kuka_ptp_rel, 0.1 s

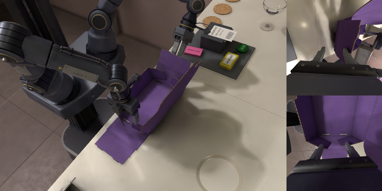R joints -11 27 7 106 -27 56 -57, 431 -131 89, 0 0 -100, 100 2 0, 74. L joints 26 26 7 98 20 66 -31, 438 224 104, -2 -69 -72, -2 -72 69, 60. Torso joints 494. Base. Camera 862 -508 940, -40 46 -79, 82 56 -10

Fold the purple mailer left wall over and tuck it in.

R: PTP_REL {A1 0.06, A2 0.26, A3 0.00, A4 -0.10, A5 -0.08, A6 -0.17, A7 -0.16}
R: GRIP(70.1)
L: PTP_REL {A1 -0.82, A2 -0.48, A3 0.17, A4 0.44, A5 -0.21, A6 -0.54, A7 0.90}
L: GRIP(59.8)
